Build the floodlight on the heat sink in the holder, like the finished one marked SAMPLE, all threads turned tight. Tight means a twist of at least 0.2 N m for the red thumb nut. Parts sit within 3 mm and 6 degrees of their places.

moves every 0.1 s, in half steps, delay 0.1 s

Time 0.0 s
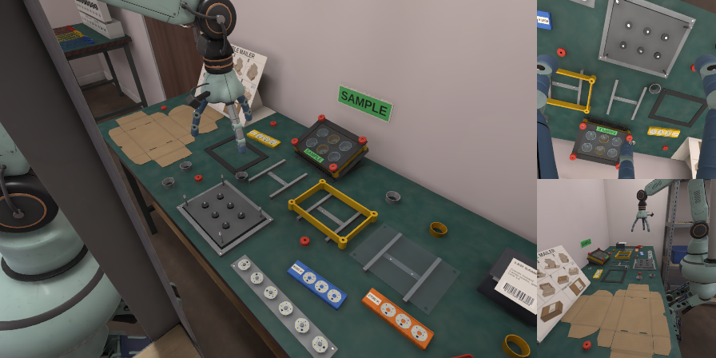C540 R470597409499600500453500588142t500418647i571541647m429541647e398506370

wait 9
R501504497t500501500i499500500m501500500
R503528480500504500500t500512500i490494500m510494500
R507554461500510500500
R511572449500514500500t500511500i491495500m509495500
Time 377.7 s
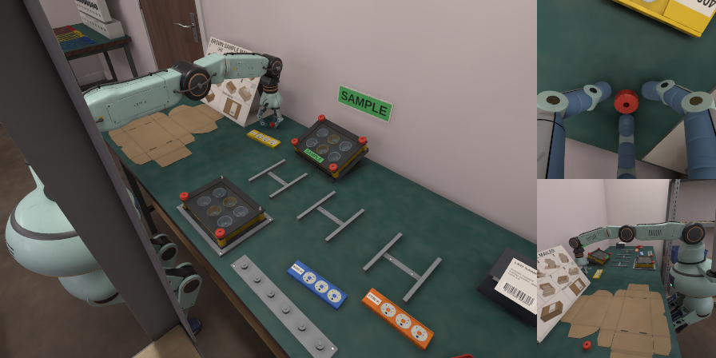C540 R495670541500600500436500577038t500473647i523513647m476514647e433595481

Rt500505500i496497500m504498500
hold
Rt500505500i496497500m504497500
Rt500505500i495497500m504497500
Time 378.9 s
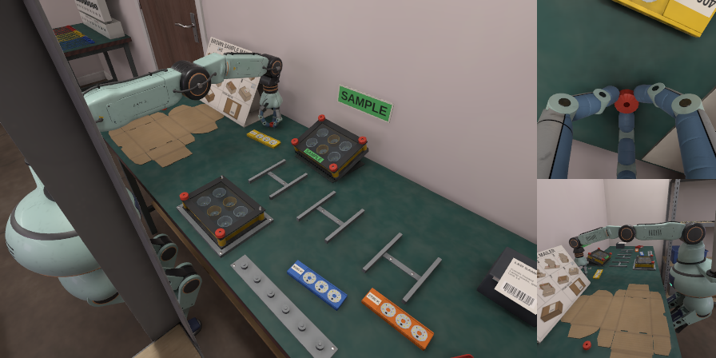C540 R495670541500600500436500577020t500483646i516508646m483510646e433595481

Rm516491492
Ri484492492
hold
R500486496
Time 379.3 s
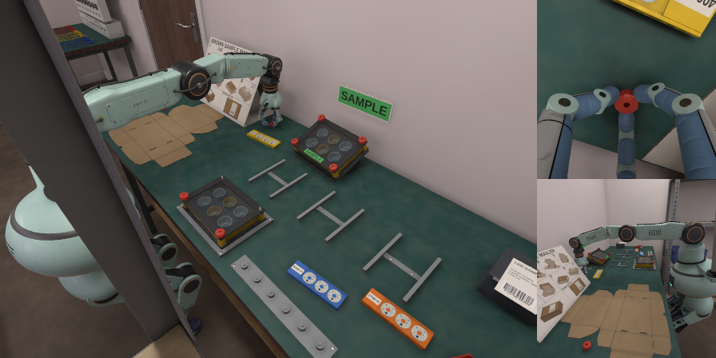C540 R495670541500600500436500577020t500483646i516508646m483510646e433595481

R499462485
R499454462500498500500
R496466431500494500500
R493480408500492500500
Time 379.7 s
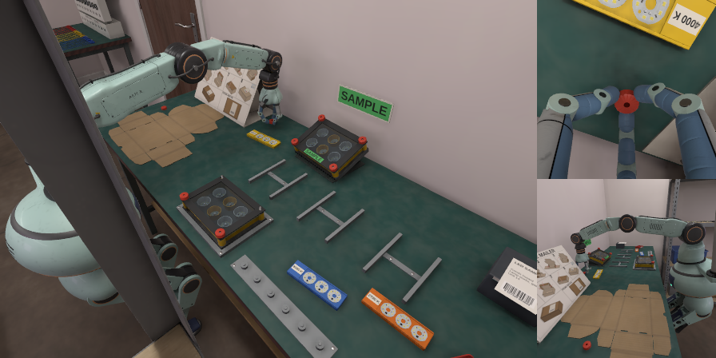C540 R494663535500600500435500576020t500483646i516508646m483510646e433581479

R492484398500492500500t500511495i483492491
R492486394498492501500
R492486394498492501500
R492486394499492503500
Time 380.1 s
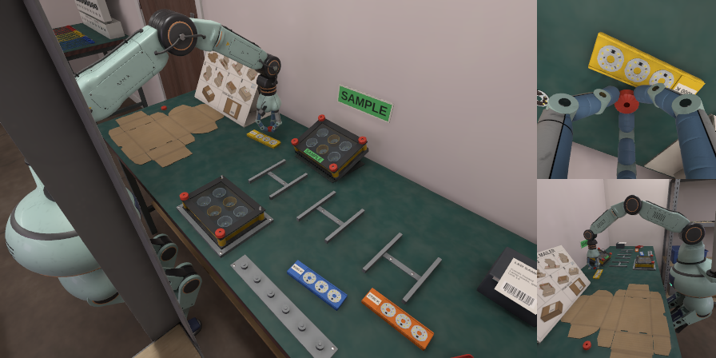C540 R493660513501600501431500572020t500483646i515509646m483510646e432557469

R492484394499492503500
R492484394498492501500
R493486396498492501500
R493486396498492501500
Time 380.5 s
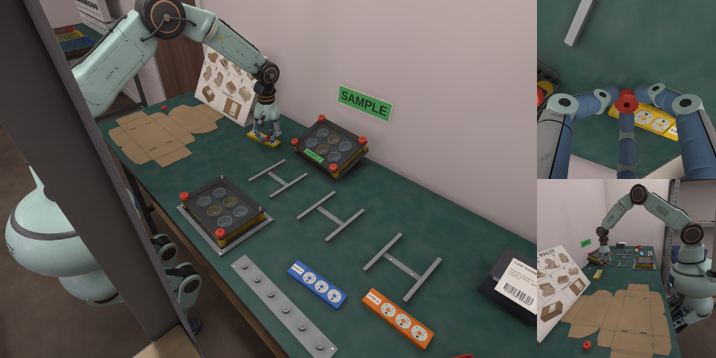C540 R491657490500600501427500568020t500483646i515509646m483510646e431543457

R493486396498492501500
R492486394498494501500
R492486394498494501500
R492486394498492501500
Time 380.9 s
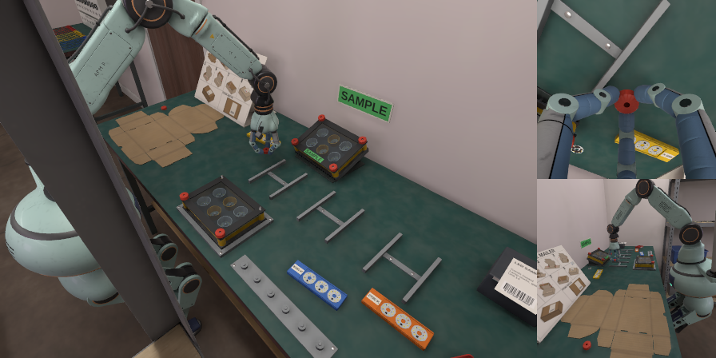C540 R489654467500600501423500564020t500483646i515509646m483510646e429534446

R492486394498492501500
R495484395498492501500
R492484394498492501500
R492486394498492501500
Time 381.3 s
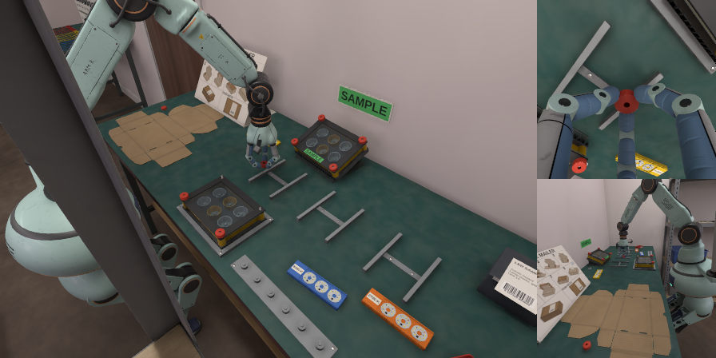C540 R488650444500600501419500559020t500483646i515509646m483510646e427528436

R493486396498492501500
R493486396498492501500i483493491m515490492
R492486394498492501500
R494492404498494501500
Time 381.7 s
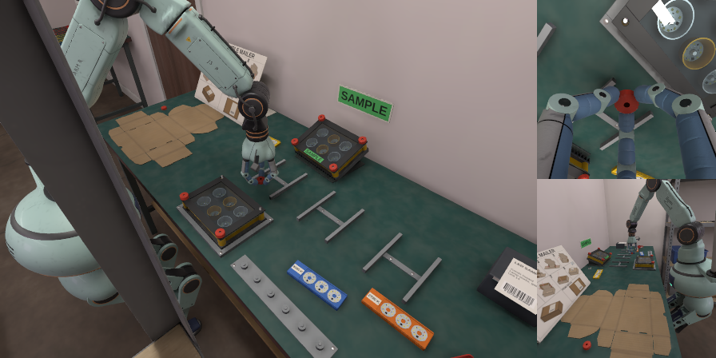C540 R486647421500600501416499554020t500483646i515509646m483509646e425524426

R494506427498496501500
R496514455497496499500
R499508481
R500502496
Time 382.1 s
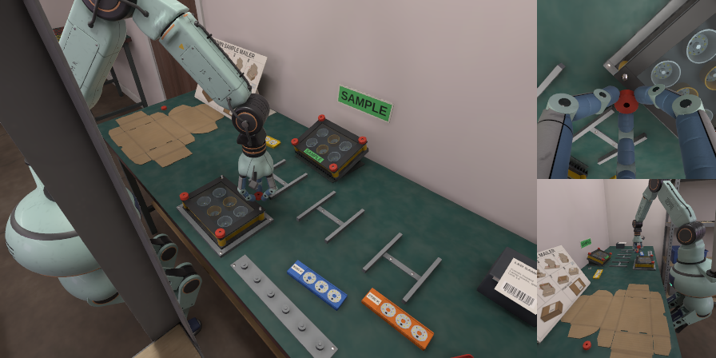C540 R485648407500600500414500551020t500483646i515509646m483509646e425524420

hold
hold
R500502500i484491491m517492492
R501506497
R502508495
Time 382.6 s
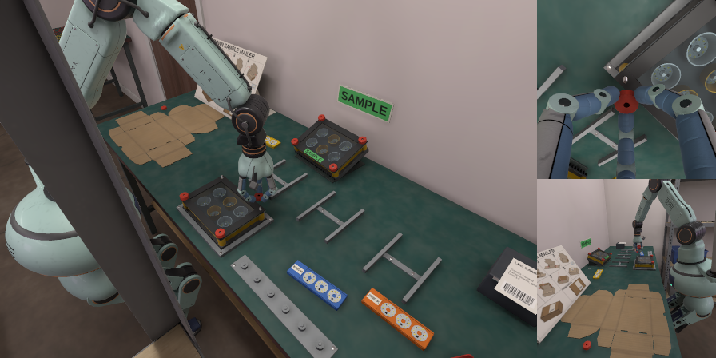C540 R485649407500600500414500551020t500483646i515509646m483510646e426524419

R502508495
R502508495
R500510494
R500510494
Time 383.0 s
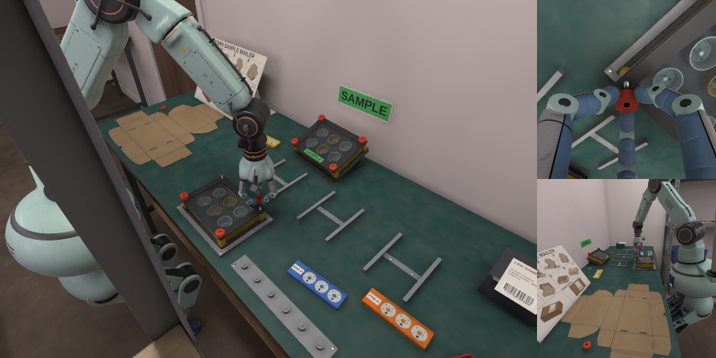C540 R486650406500600500414500551020t500483646i515509646m483510646e427525419

R500510496
R501510497
R501510497
R501510497
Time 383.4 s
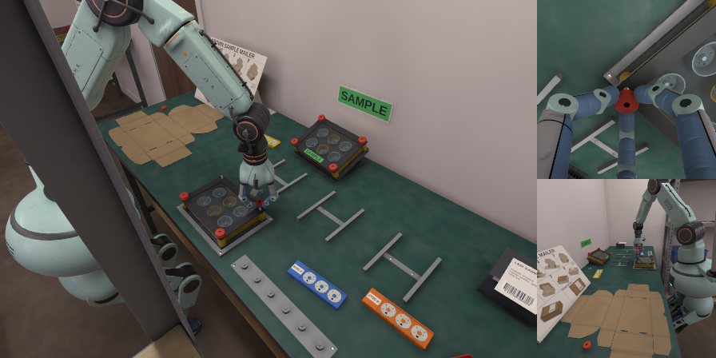C540 R486653405500600500414500551020t500483646i515509646m483510646e428526418

R500508500
R500508500
R500508500
R500508500
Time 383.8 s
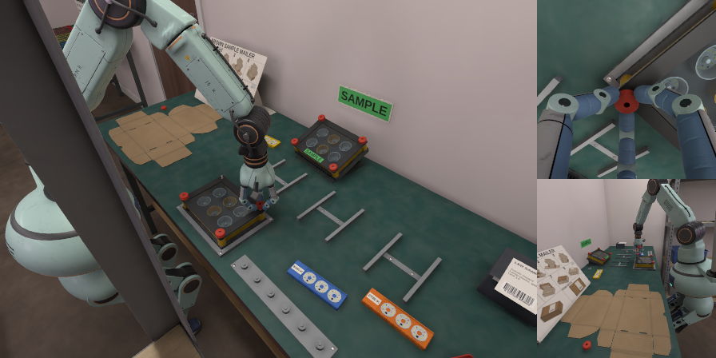C540 R486655404500600500414500551020t500483646i515509646m483510646e429527418

R500508500i483492491m516490491
R500508500
R500508500
R500500500
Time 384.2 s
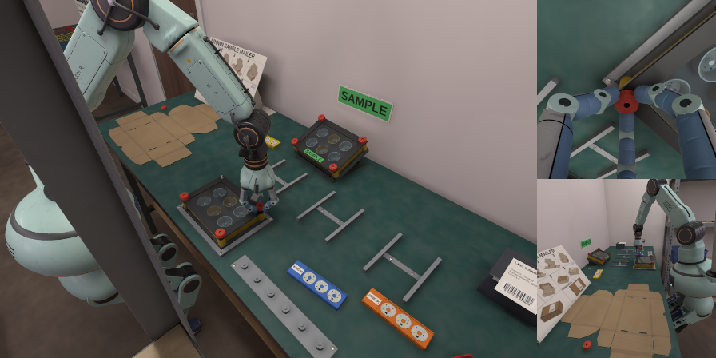C540 R486656404500600500414500551020t500483646i515509646m483510646e430528418

hold
hold
hold
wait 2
R499500498500550500500
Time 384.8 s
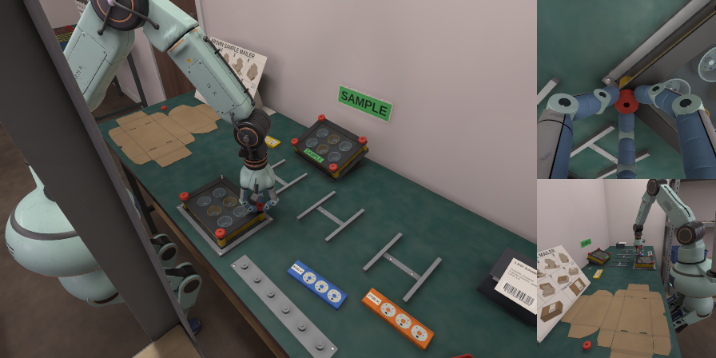C540 R486656404500600500414500551020t500483646i515509646m483510646e430528418

R499500498502600499500
R500500500502616499500
R500500500502616499500
R500500500500618500500
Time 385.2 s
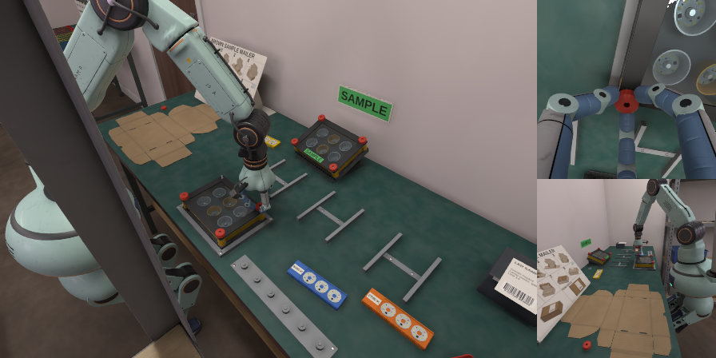C540 R485656404500600500467500594020t500483646i515509646m484510646e430528418

R500500500500618500500
R502500499502618499500
R502500499502618499500
R502500499502620499500
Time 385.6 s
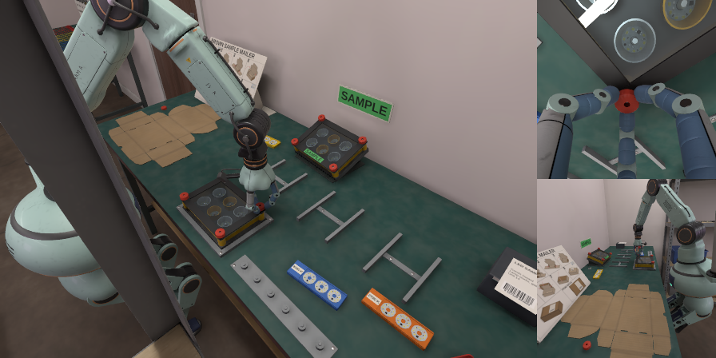C540 R485656405500600500562500578020t500483646i516509646m484510646e430528418

R502500499502618499500m514489492
R502500499502618499500
R502500499500618500500
R502500499500616500500
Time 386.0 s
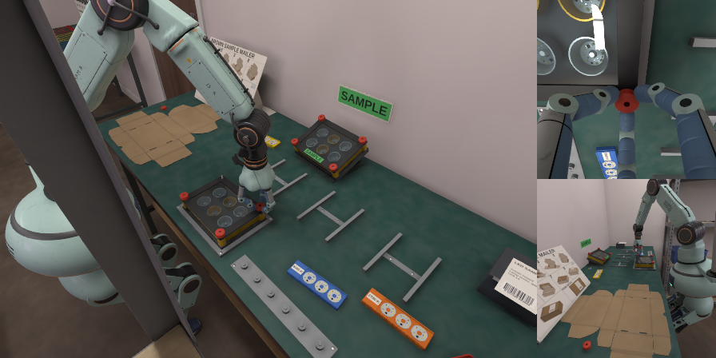C540 R485656405500600500599500512020t500483646i516508646m484510646e430528418

R501502497502618499500
R501502497502618499500
R501500497500618500500
R501500497500618500500
